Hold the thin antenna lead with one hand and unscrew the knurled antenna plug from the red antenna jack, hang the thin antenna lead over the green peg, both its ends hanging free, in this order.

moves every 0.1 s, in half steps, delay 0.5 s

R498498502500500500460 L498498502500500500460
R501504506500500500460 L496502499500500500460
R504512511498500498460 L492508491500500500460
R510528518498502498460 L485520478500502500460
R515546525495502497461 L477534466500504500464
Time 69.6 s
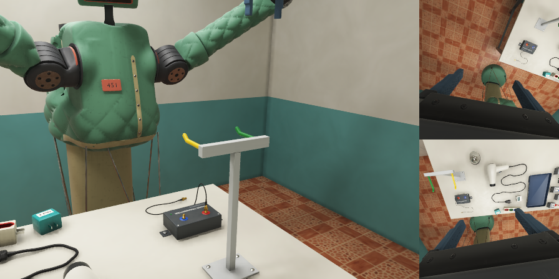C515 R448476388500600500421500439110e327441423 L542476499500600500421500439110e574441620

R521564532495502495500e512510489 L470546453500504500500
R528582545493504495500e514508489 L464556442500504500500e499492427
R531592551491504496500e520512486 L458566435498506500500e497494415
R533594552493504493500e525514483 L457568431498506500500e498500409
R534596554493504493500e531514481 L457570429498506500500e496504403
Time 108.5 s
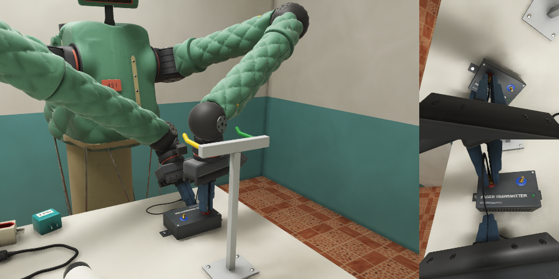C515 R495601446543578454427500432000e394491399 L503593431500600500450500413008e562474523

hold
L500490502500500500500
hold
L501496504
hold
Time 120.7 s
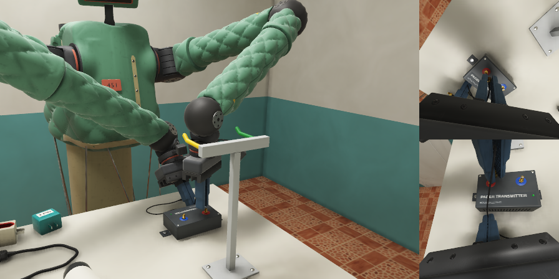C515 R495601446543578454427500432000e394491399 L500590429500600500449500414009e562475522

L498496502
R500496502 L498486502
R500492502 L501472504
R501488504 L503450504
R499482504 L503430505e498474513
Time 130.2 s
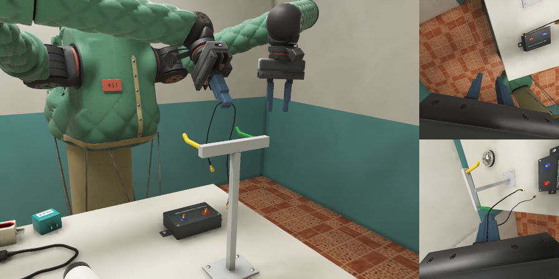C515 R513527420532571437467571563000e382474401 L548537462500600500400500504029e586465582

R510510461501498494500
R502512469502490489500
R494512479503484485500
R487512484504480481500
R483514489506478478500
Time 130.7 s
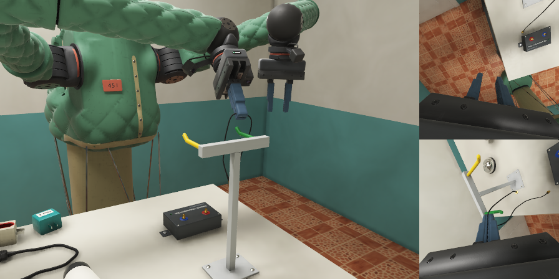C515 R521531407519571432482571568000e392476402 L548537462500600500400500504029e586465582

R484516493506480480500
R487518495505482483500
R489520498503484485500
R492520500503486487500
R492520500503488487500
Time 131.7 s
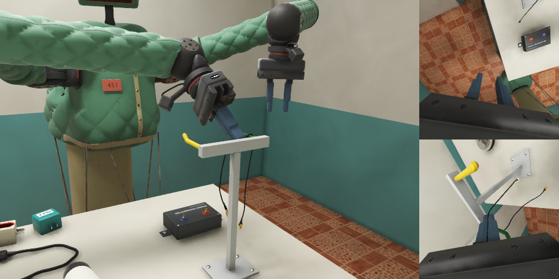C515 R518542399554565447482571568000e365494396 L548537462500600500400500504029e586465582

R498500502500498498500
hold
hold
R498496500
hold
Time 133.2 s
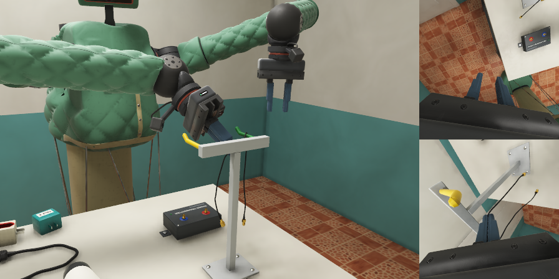C515 R517546399564561453482571568000e360499395 L548537462500600500400500504029e586466582

hold
hold
hold
hold
hold
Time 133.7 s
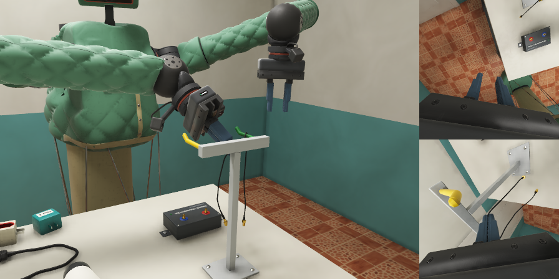C515 R517546399564561453482571568000e360499395 L548537462500600500400500504029e586466582

hold
hold
hold
hold
hold
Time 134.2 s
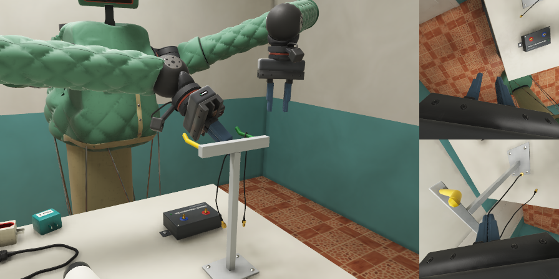C515 R517547399564561453482571568000e360499395 L548537462500600500400500504029e586466582

hold
hold
hold
hold
hold
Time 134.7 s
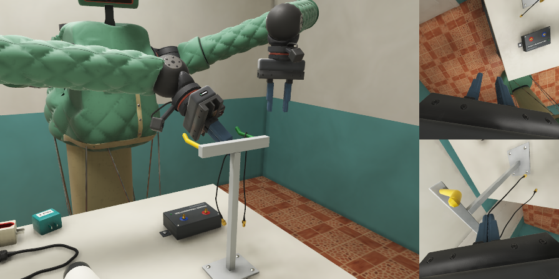C515 R517547399564561453482571568000e360499395 L548537462500600500400500504029e586466582

hold
hold
hold
hold
hold
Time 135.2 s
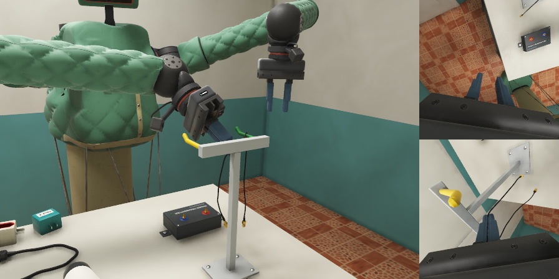C515 R517547399564561453482571568000e360499395 L548537462500600500400500504029e586466582

hold
hold
hold
hold
hold
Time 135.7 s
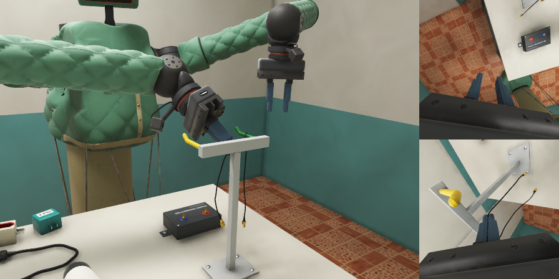C515 R517547399564561453482571568000e360499395 L548537462500600500400500504029e586466582

hold
hold
hold
hold
hold
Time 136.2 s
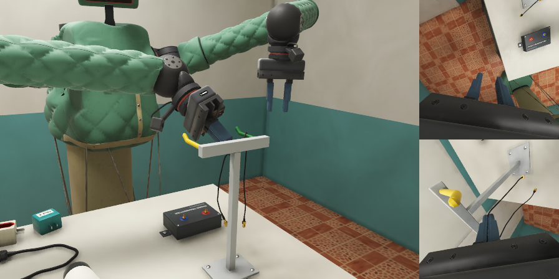C515 R517547399564561453482571568000e360499395 L548537462500600500400500504029e586466582

hold
hold
hold
hold
hold
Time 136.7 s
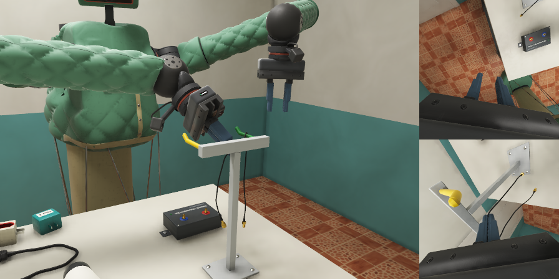C515 R517546399564561453482571568000e360499395 L548537462500600500400500504029e586466582

hold
hold
hold
hold
hold
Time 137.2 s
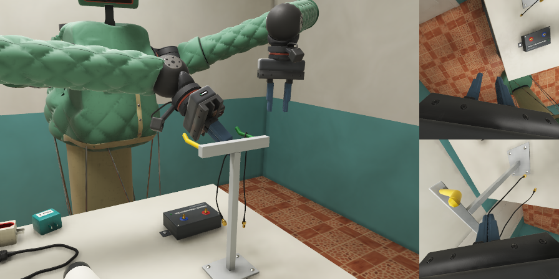C515 R517547399564561453482571568000e360499395 L548537462500600500400500504029e586466582

R498496502500500500520
hold
hold
hold
hold
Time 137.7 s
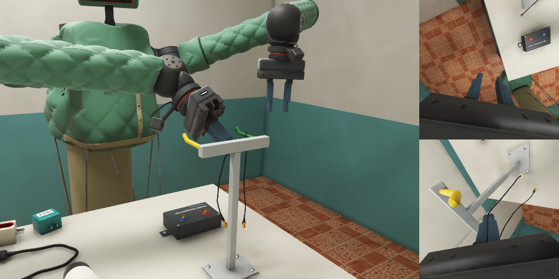C515 R517547399564561453482571568000e360499395 L548537462500600500400500504029e586466582

R497498505
R494496509
R485492517
R479488527
R473482538
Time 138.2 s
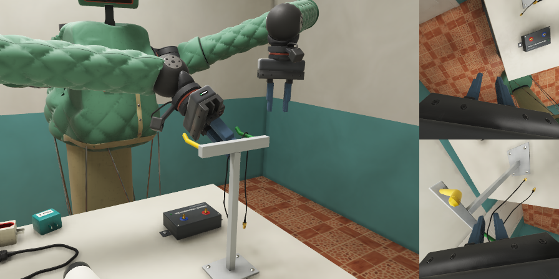C515 R517546399564561453482571568020e360499395 L548537462500600500400500504029e586466582

R468472545e490488502
R463460550e484480503
R460450553e480476504
R460448553
R465452548
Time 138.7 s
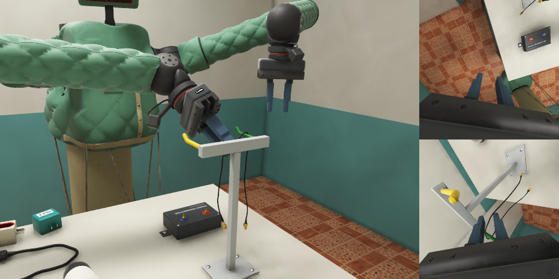C515 R513545403564561453482571568020e357498395 L548537462500600500400500504029e586466582

R475460536
R482474522
R490486512
hold
hold
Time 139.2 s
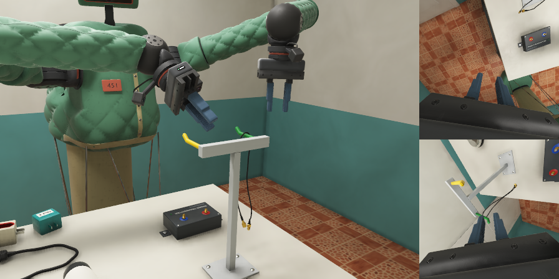C515 R504535416564561453482571568020e352492397 L548537462500600500400500504029e586466582

hold
hold
hold
hold
hold
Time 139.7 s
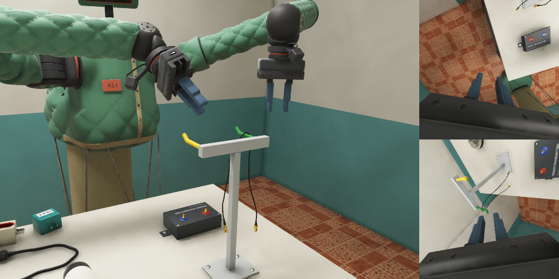C515 R500529421564561453482571568020e350490397 L548537461500600500400500504029e586466582

hold
R499498504
hold
hold
hold
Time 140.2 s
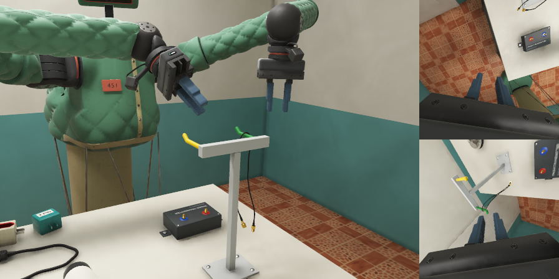C515 R500529421564561453482571568020e350490397 L548537462500600500400500504029e586466582

hold
hold
hold
hold
hold
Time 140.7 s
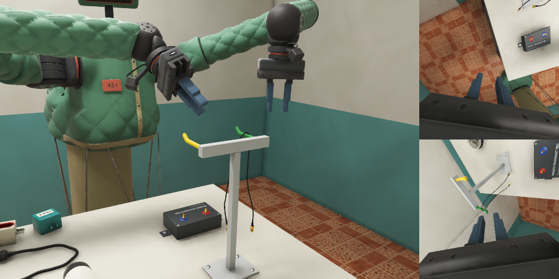C515 R500529421564561453482571568020e350490397 L548537462500600500400500504029e586466582

hold
hold
hold
hold
hold
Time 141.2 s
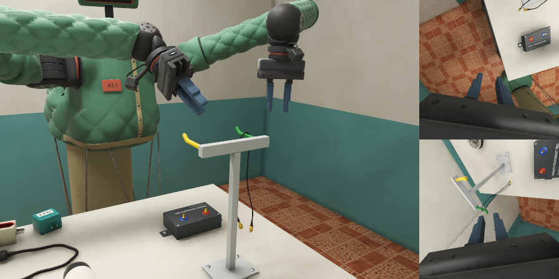C515 R500529421564561453482571568020e350490397 L548537462500600500400500504029e586466582

hold
hold
hold
hold
hold
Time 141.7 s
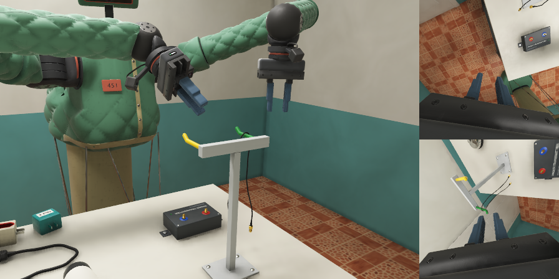C515 R500529421564561453482571568020e350490397 L548537462500600500400500504029e586466582

hold
hold
hold
hold
hold
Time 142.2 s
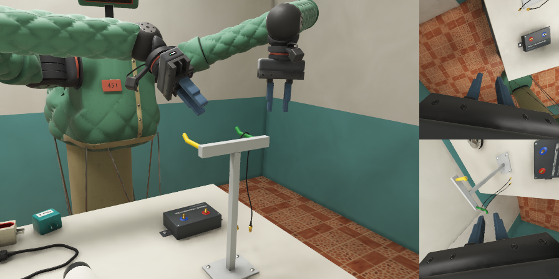C515 R500529421564561453482571568020e350490397 L548537462500600500400500504029e586466582

hold
hold
hold
hold
hold
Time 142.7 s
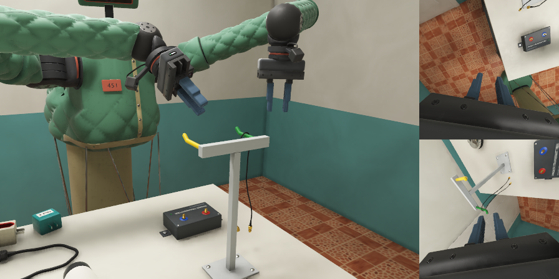C515 R500529421564561453482571568020e350490397 L548537462500600500400500504029e586466582

hold
hold
hold
hold
hold
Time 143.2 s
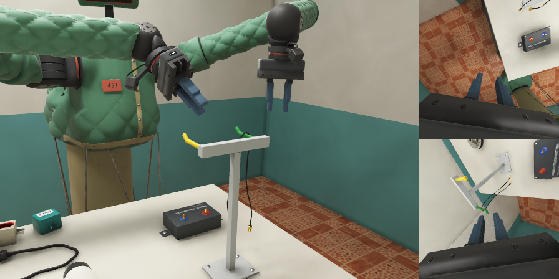C515 R500529421564561453482571568020e350490397 L548537462500600500400500504029e586466582

hold
hold
hold
hold
hold
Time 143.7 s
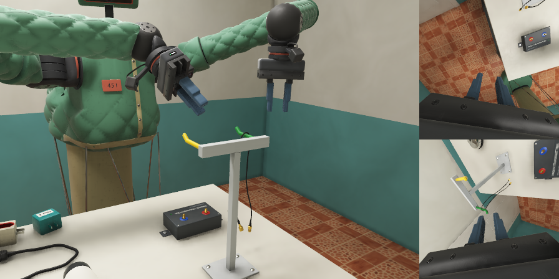C515 R500529421564561453482571568020e350490397 L548537462500600500400500504029e586466582

hold
hold
hold
hold
hold
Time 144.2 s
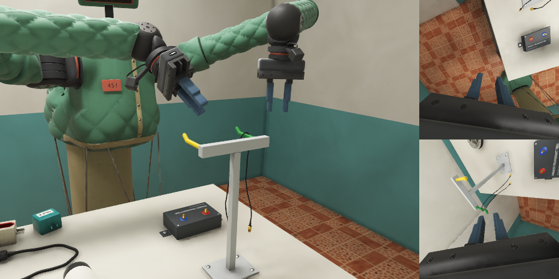C515 R500529421564561453482571568020e350490397 L548537462500600500400500504029e586466582

hold
hold
hold
hold
hold
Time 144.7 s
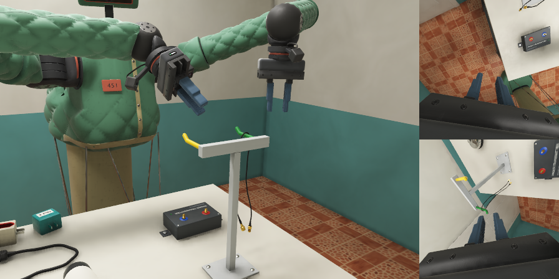C515 R500529421564561453482571568020e350490397 L548537462500600500400500504029e586466582

hold
hold
hold
hold
hold
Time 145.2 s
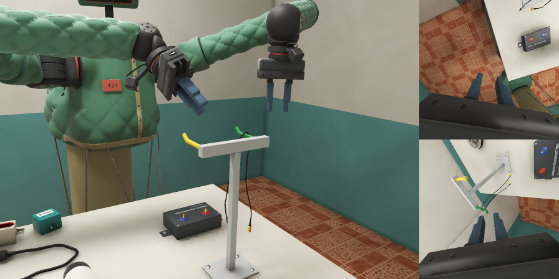C515 R500529421564561453482571568020e350490397 L548537462500600500400500504029e586466582

hold
hold
hold
hold
hold
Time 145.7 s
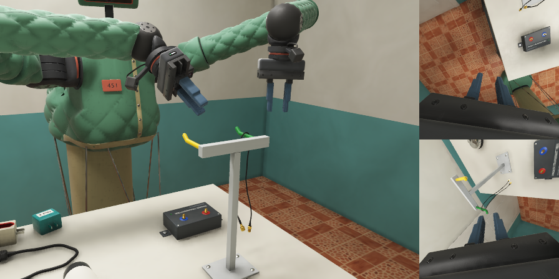C515 R500529421564561453482571568020e350490397 L548537462500600500400500504029e586466582

hold
hold
hold
hold
hold
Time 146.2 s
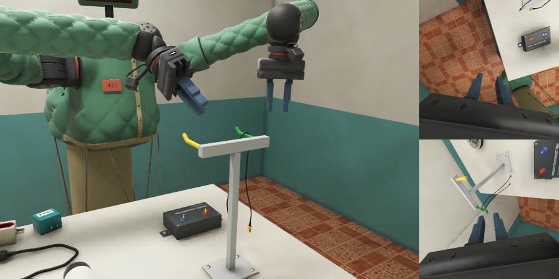C515 R500529421564561453482571568020e350490397 L548537462500600500400500504029e586466582

hold
hold
hold
hold
hold
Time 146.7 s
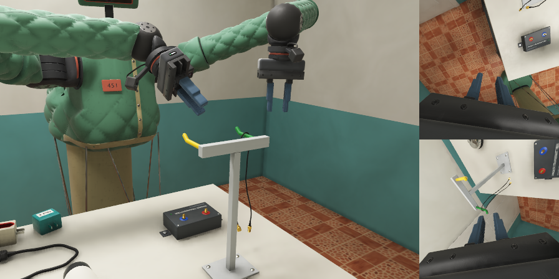C515 R500529421564561453482571568020e350490397 L548537462500600500400500504029e586466582

hold
hold
hold
hold
hold
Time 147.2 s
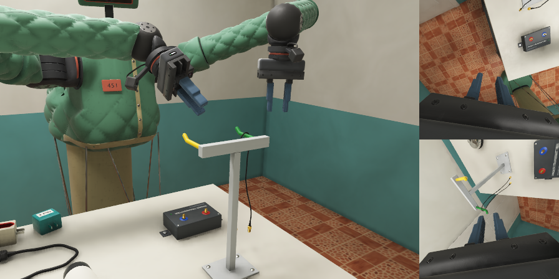C515 R500529421564561453482571568020e350490397 L548537462500600500400500504029e586466582

hold
hold
hold
hold
hold
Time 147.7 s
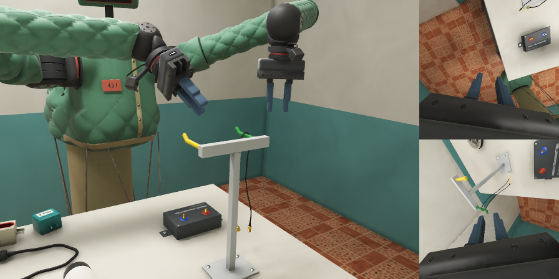C515 R500529421564561453482571568020e350490397 L548537462500600500400500504029e586466582

hold
hold
hold
hold
hold
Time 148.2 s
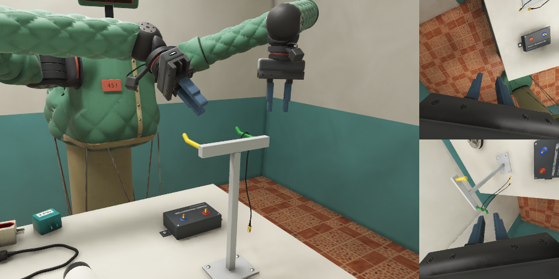C515 R500529421564561453482571568020e350490397 L548537462500600500400500504029e586466582

hold
hold
hold
hold
hold
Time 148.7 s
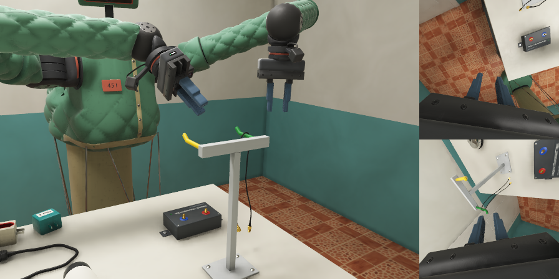C515 R500529421564561453482571568020e350490397 L548537462500600500400500504029e586466582

hold
hold
hold
hold
hold
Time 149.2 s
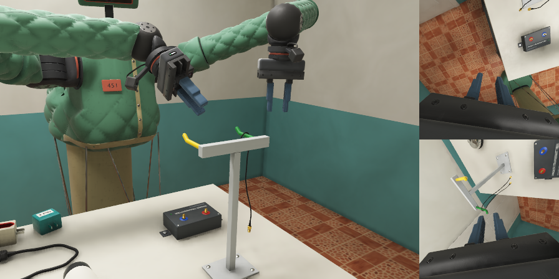C515 R500529421564561453482571568020e350490397 L548537462500600500400500504029e586466582

hold
hold
hold
hold
hold
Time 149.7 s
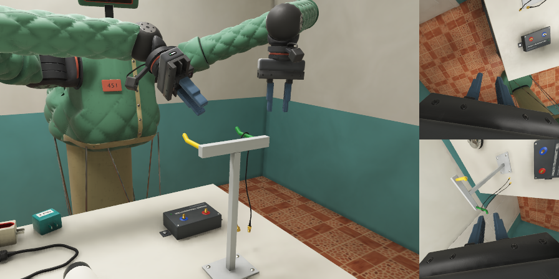C515 R500529421564561453482571568020e350490397 L548537462500600500400500504029e586466582

hold
hold
hold
hold
hold
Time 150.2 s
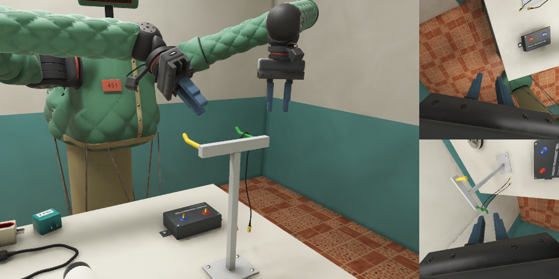C515 R500529421564561453482571568020e350490397 L548537462500600500400500504029e586466582

hold
hold
hold
hold
hold
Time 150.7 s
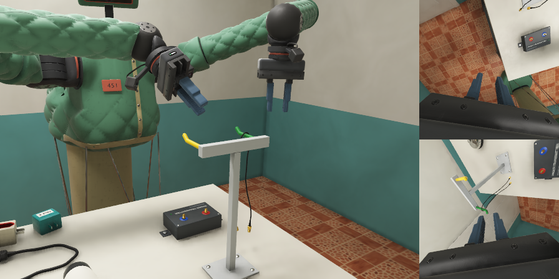C515 R500529421564561453482571568020e350490397 L548537462500600500400500504029e586466582

hold
hold
hold
hold
hold
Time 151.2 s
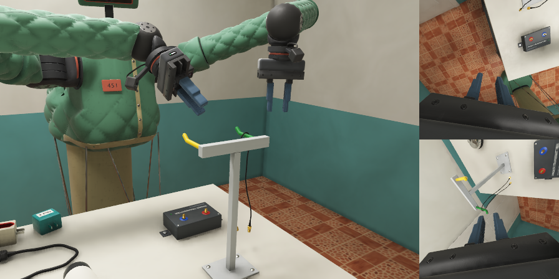C515 R500529421564561453482571568020e350490397 L548537462500600500400500504029e586466582

done
